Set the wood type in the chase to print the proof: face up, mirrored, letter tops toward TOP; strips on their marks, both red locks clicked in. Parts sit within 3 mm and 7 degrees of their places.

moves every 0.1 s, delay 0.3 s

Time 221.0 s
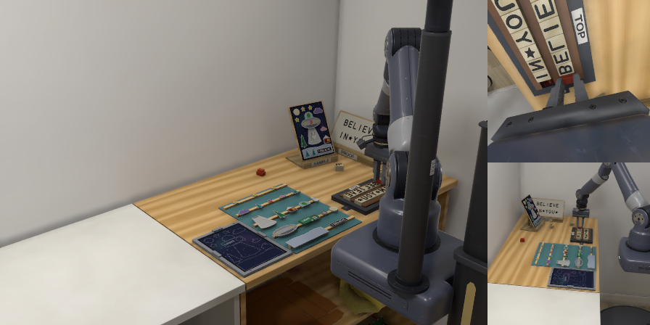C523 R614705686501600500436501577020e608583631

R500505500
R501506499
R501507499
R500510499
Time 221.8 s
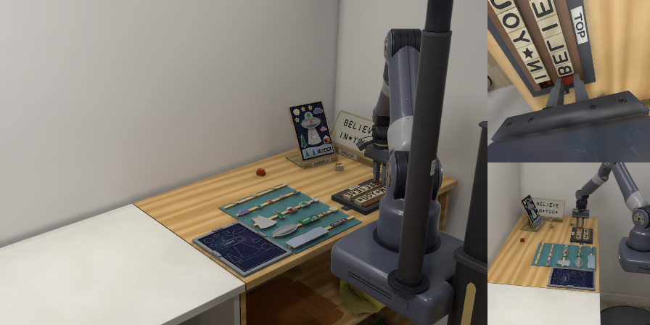C523 R614707686501600501436500577021e608583632

R500515499
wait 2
R500511499
R500508499
R500505499
R500502499
R500501499
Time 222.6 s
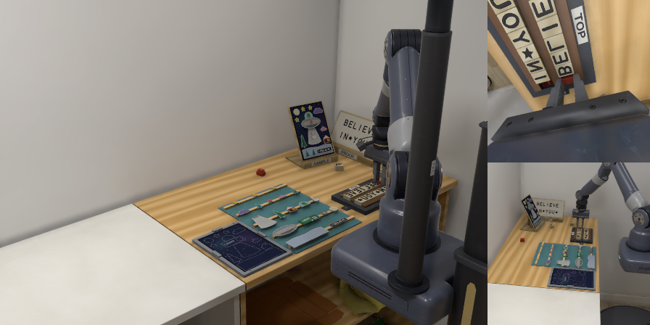C523 R614707686501600501436500577020e608584632

R500500499
hold
R500499499
hold
R500498499
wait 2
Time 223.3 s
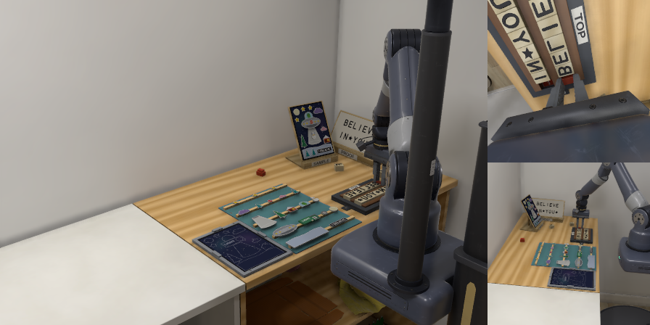C523 R614707686501600500436500577020e608583632

R500498499500500500517
hold
hold
hold
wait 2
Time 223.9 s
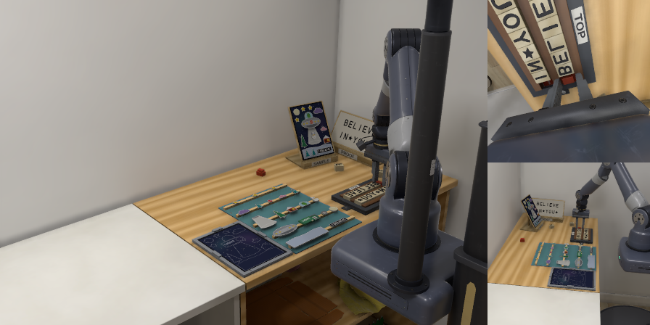C523 R614706686501600501436500577034e608583632

R500490500
R497479501
R484470505500499500500
R468470509500497501500
R455480513501496501500
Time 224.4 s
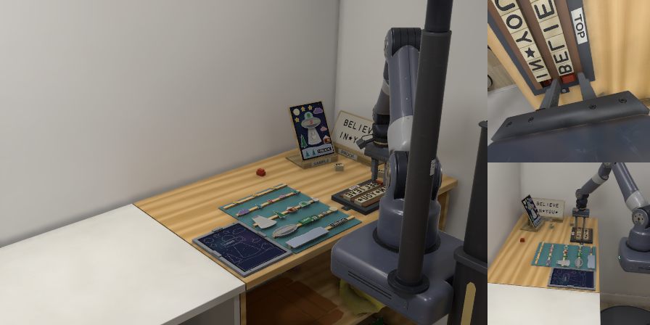C523 R614703686501600500436500577037e608582631

R446493516501497501500
R442500517500496501500
R443500518500496501500
R443500517501496502500
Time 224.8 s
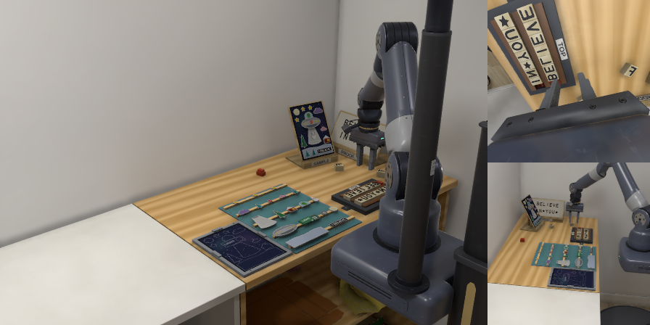C523 R598693691500600501433499574037e601578627

R441500518501496502500
R443500518501496501500
R443500518501496501500
R442499517501496502500
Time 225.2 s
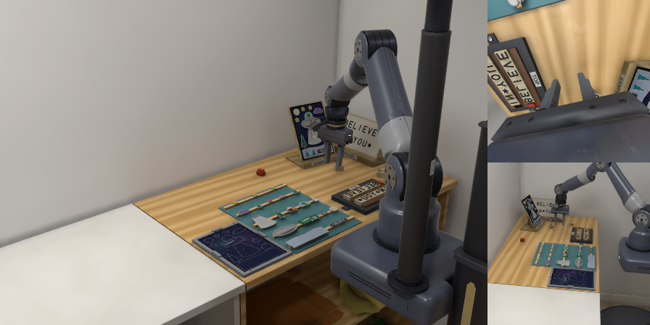C523 R573694699498600502429498570037e589584631

R442499517501496502500
R442500518502496502500
R443501518502496502500
R446502517501496501500
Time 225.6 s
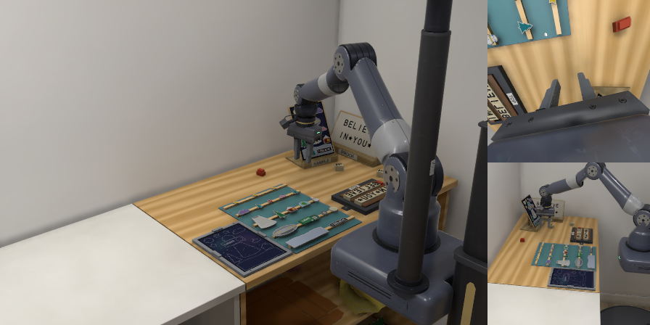C523 R548693707497600502425496566037e577593636

R450506515501496501500
R468513510
R485516505
R496511502
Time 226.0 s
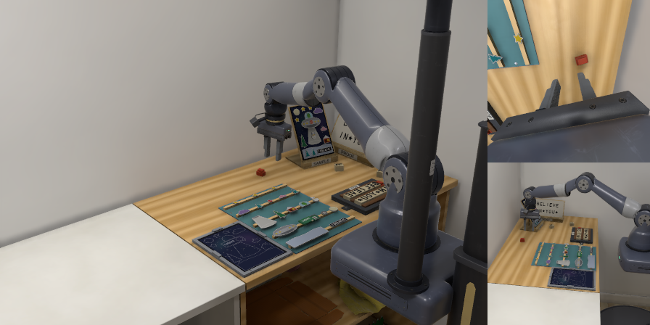C523 R524695715496600503421495561037e564610640

hold
hold
hold
R501499500
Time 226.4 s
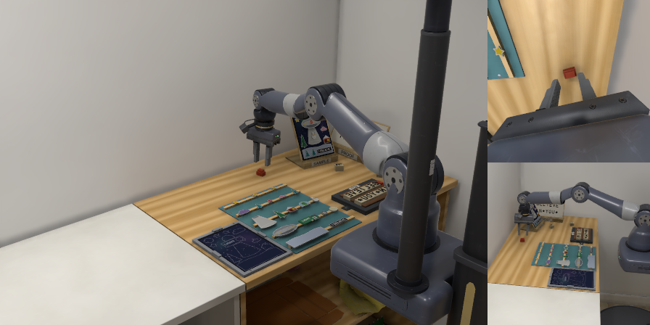C523 R517700717495600504421494561037e559623642

hold
R501503501500500500488
R500508502500502500500
R500513502500503500500
R500515501
R500514501
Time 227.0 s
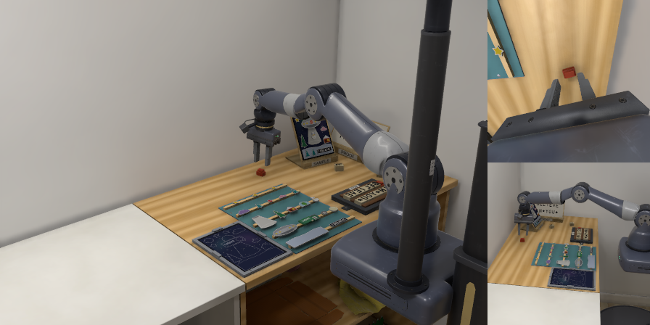C523 R517700718495600504421493561032e559623642

R500510500
R500505500
R501502499
hold
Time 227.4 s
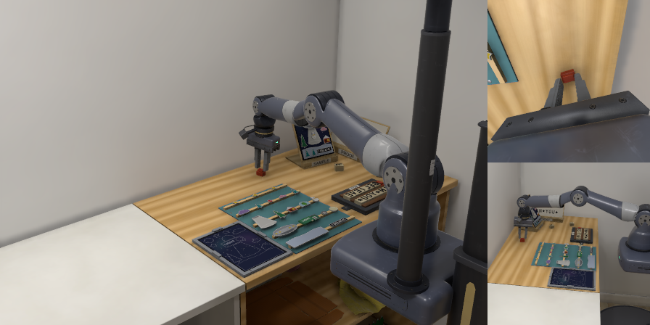C523 R517707718495600504422493563025e559629643

hold
R501500499
R501498499
hold
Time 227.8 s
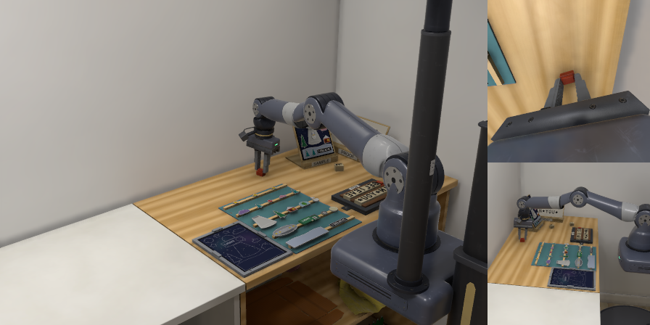C523 R517708719495600504422493563025e559630643

hold
hold
hold
hold
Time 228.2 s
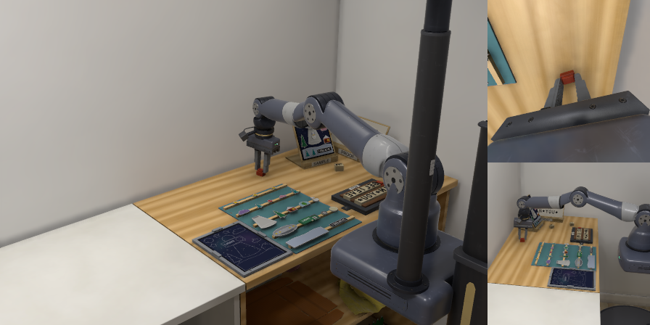C523 R517707719495600504422493563025e559629643

hold
R501498499
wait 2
R501499500
R501499500500501500486
hold
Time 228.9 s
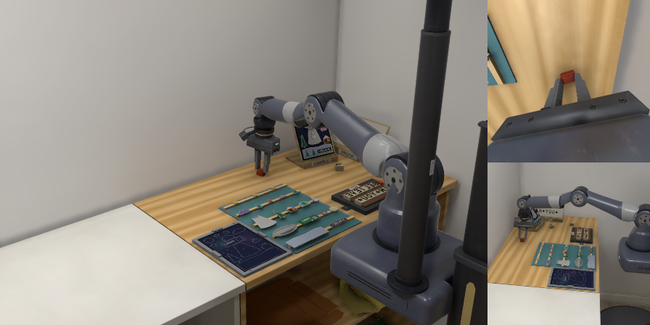C523 R517707718495600504422493563025e559629643

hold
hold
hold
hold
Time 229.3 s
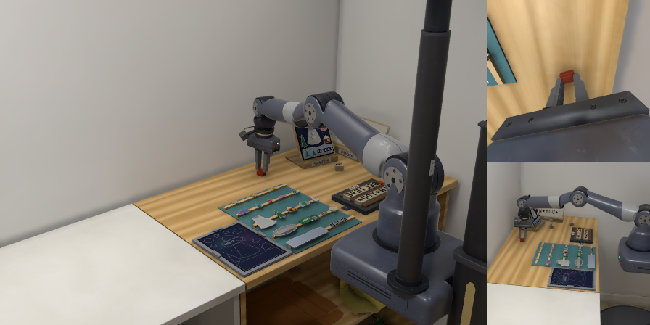C523 R517707719495600504423493563021e559629643

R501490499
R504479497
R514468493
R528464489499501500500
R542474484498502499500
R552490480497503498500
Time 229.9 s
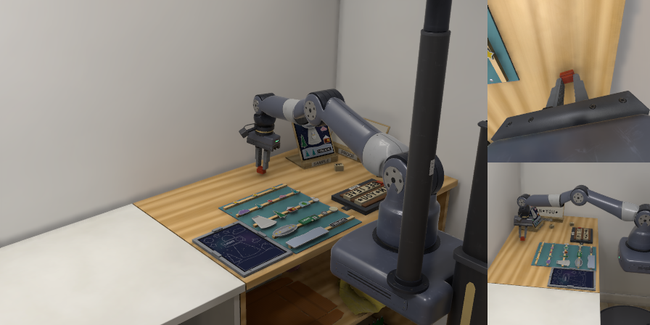C523 R517703718495600504423493563021e559626643

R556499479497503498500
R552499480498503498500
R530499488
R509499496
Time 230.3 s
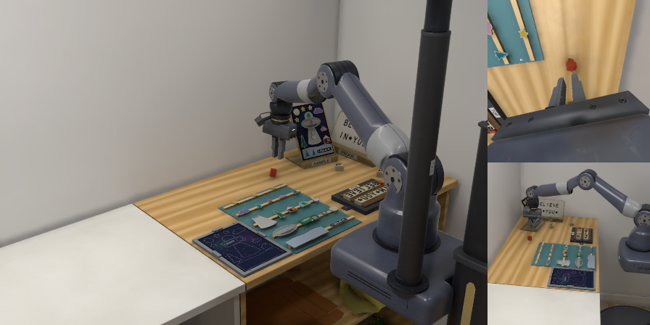C523 R534693712496600503425495565011e568604639

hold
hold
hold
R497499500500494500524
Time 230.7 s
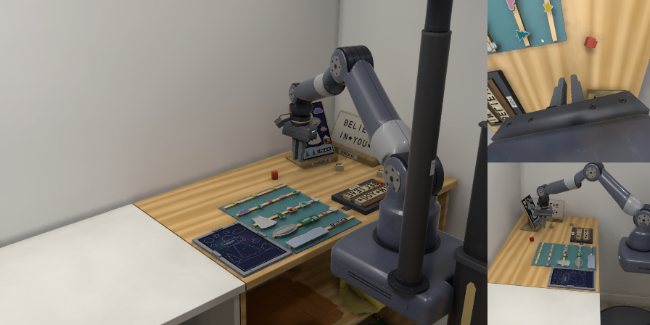C523 R547693707498600501426498567011e575595636

R492499501500487500500
R484499502499478499500
R478499504498469499500
R474500505497464500500
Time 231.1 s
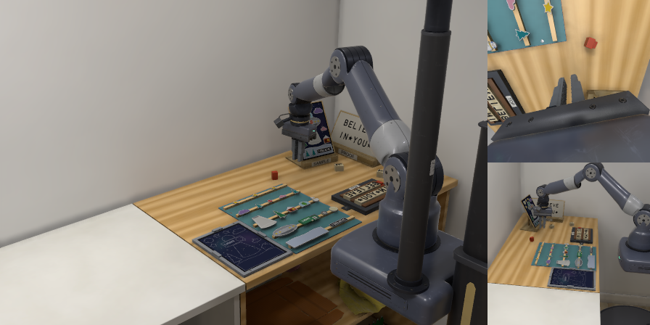C523 R547693707498600501424498565016e574596636

R474500505497463500500
R475501504498463500500
R477503503498466501500
R483507502498475501500
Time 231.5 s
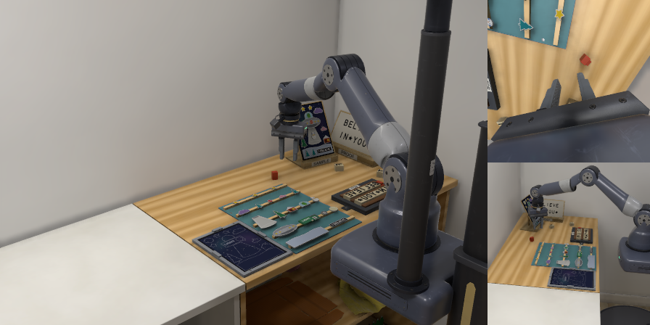C523 R538693709499600497404500529035e569603639

R491509501499487501500
R497506500500495500500
hold
R501499499500500500500
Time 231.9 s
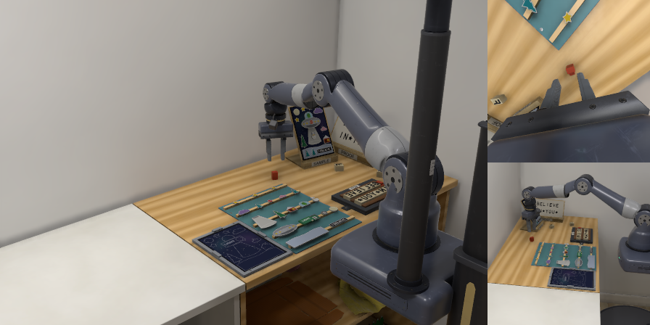C523 R528696711502600493402500479035e563615642

hold
R501500500
R501506500
R502513499
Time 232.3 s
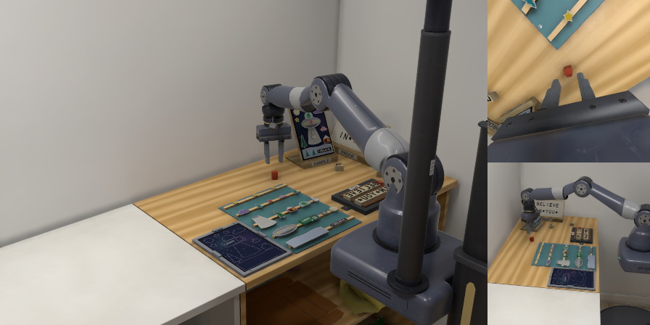C523 R527697711502600493403500477035e563616642

R502518499
R501518499
R501515499
R501511498
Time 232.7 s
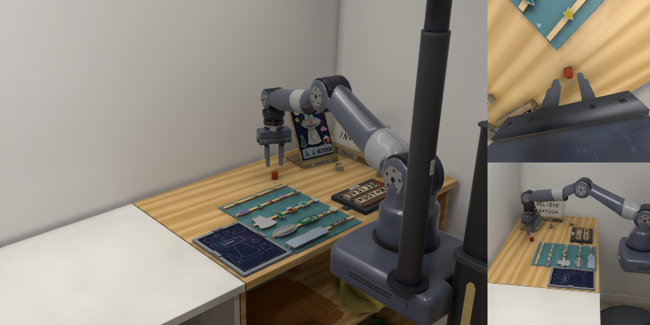C523 R528701711502600493403500477035e563617642

R501506499
hold
hold
hold
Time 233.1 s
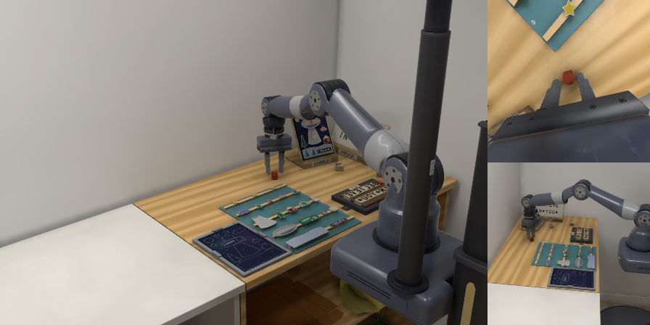C523 R528707710502600493403500477035e562620643

R501499499500500501479
hold
R501499499500500500500
R500499499
hold
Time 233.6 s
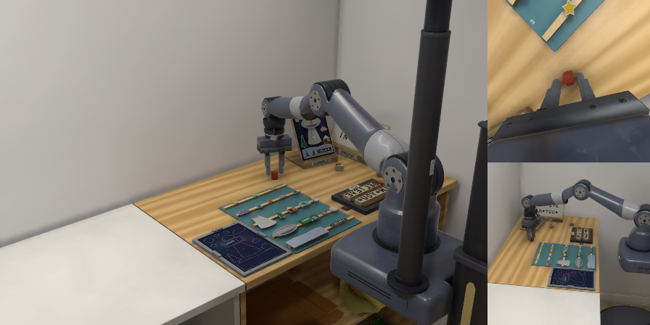C523 R528707710501600493403500477031e562620643

hold
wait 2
R501489500
R501480500501498502500
R505481501506490510500
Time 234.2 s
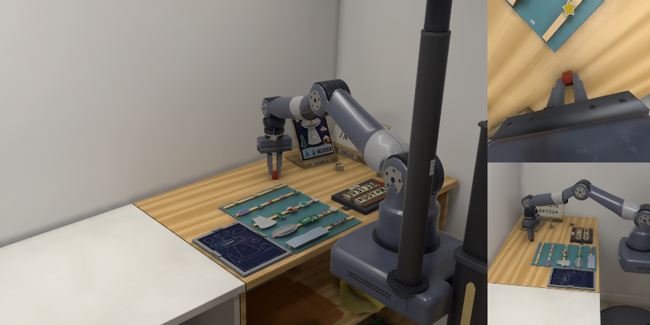C523 R528707710501600493403500477019e562620643

R509488501511482517500
R511493502515478520500
R511497502517477520500
R512499502519478519500
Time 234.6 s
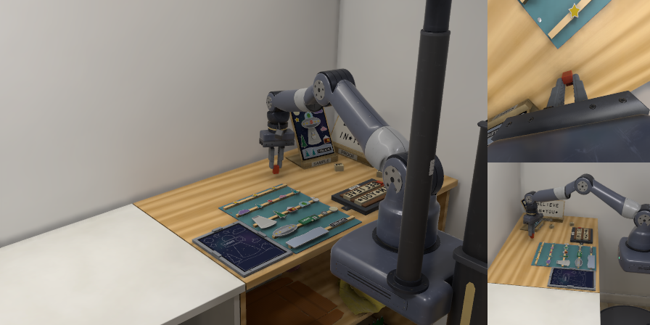C523 R529701711492600499406492467019e565612641

R512498502520479518500
R511498502521481515500
R510498502521483513500
R510500501521484513500
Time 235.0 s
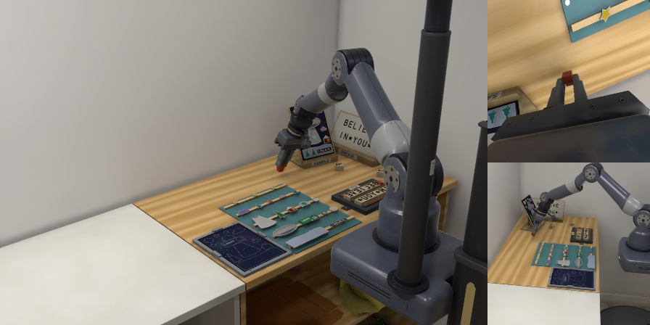C523 R534700712462591516427481435019e576597638

R510503502521485512500
R508509502517490509500
R504515501510495504500
R502514499
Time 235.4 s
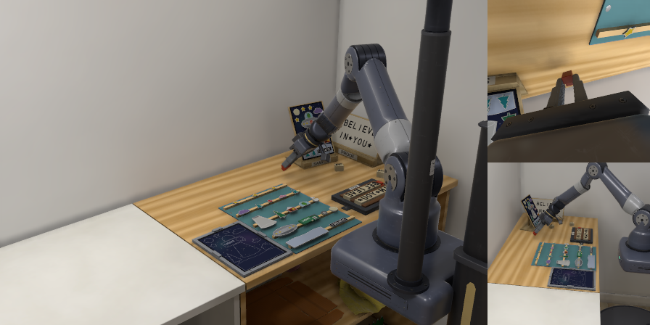C523 R538700712440574529449492415019e584594639

R503509498
R505505497
R505505496
R505506496
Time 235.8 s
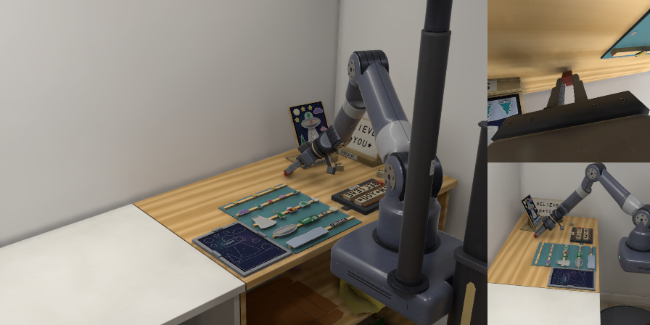C523 R540706713434567533455500411019e587599643

R505507496
R503506497
hold
hold
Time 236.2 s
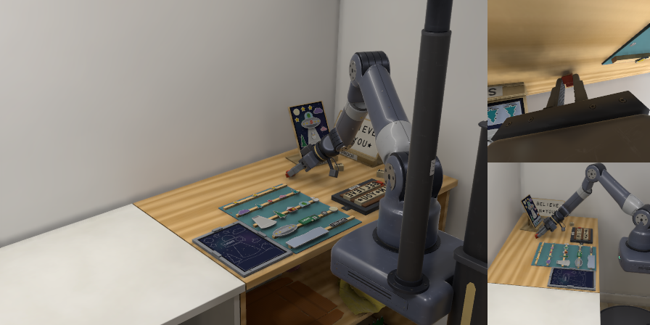C523 R542708712433566534455501411019e588600643

hold
R500502499
hold
R500502499
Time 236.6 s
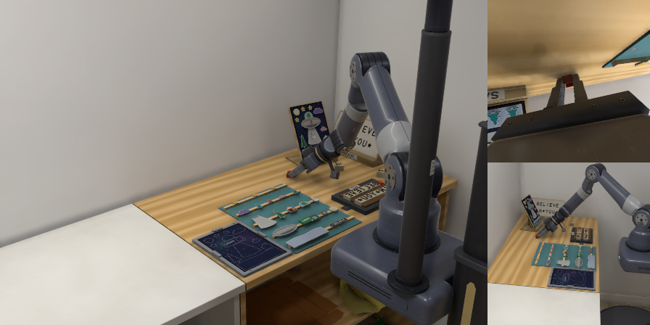C523 R542709712433567534455500411019e589601644

hold
hold
R500501499
R500501499499500500516
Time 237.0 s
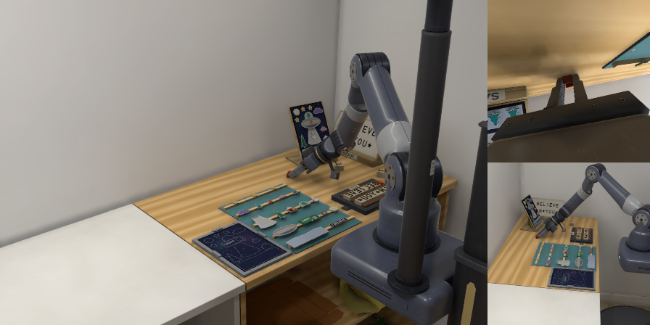C523 R543709712433567534455500411019e589601644

R500500499
R500499499
hold
hold
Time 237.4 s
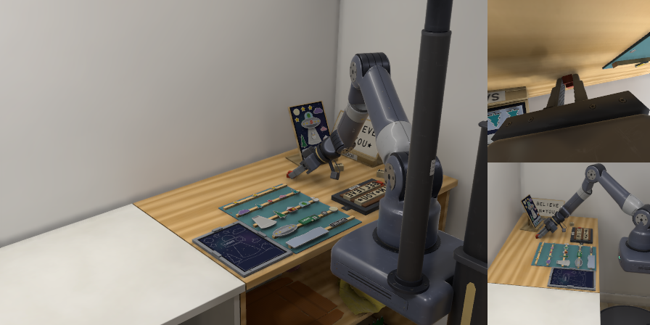C523 R543710711433567533455500411023e589602644

R500498499
hold
hold
hold
R500490499500500500503
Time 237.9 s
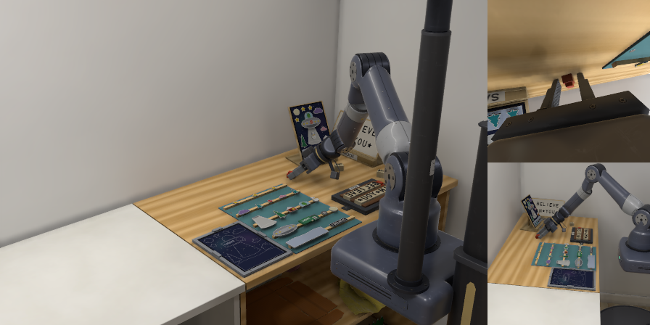C523 R543709711433567533455500411035e589601644

R500481500499501500500
R500481500490508498500
R500487500480516496500
R499491500477521495500
R500494500477523494500
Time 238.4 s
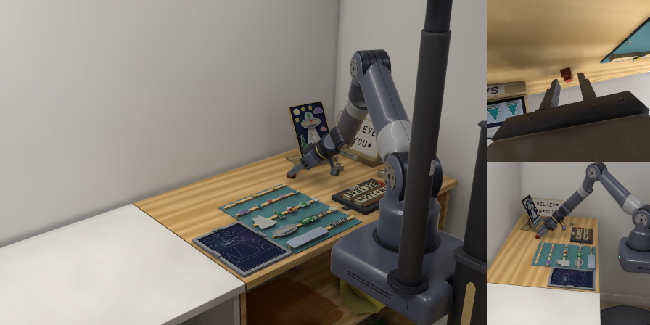C523 R542705712434567533455499411038e589598642

R499497500477525493500
R500497500477527493500
R500498499479528492500
R501498500480530490500
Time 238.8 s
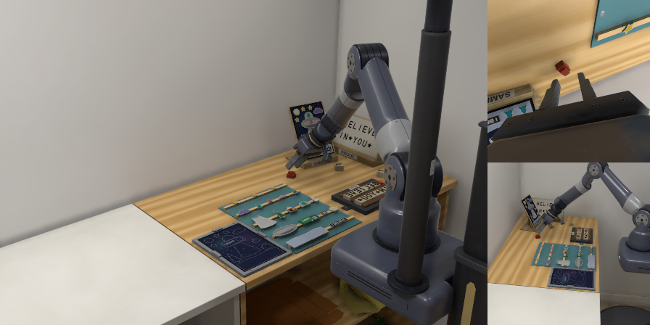C523 R542701712447581527431478431038e585594639

R500497500482531489500
R501497500483532489500
R501497499485532488500
R501497499487533487500
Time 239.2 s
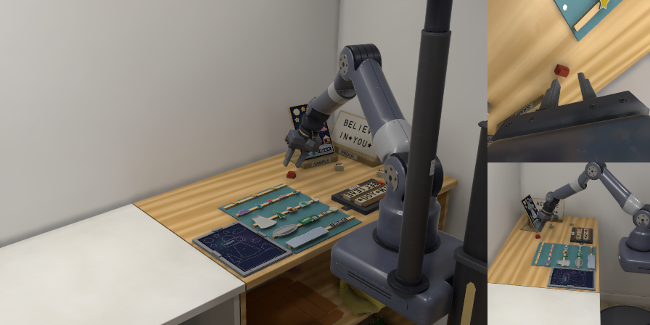C523 R542701712467593517408472473038e580595638

R500498499490529488500
R500501499494521491500
R501502499497513494500
hold
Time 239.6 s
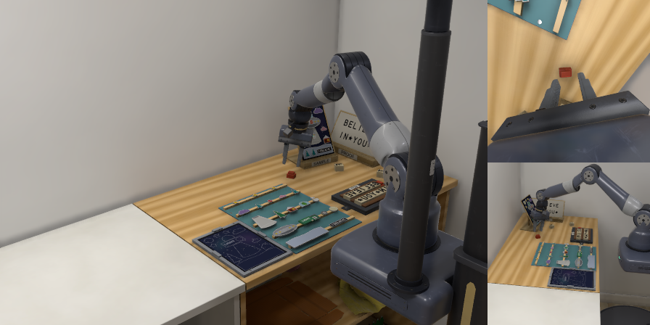C523 R542699712490599505404489524038e574601639

hold
R500499500500500500500
hold
hold
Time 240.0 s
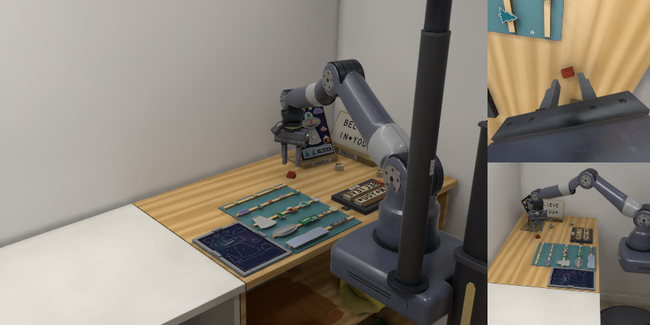C523 R542700712500600500411500545038e571606641

R501506499500501500488
R503512499500502500500
R503515500
R502515500500501501500
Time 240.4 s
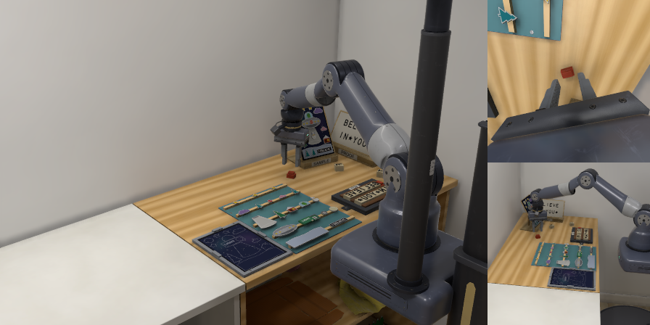C523 R542700712500600500411500545038e571606641

R501512499
R501508499
hold
hold
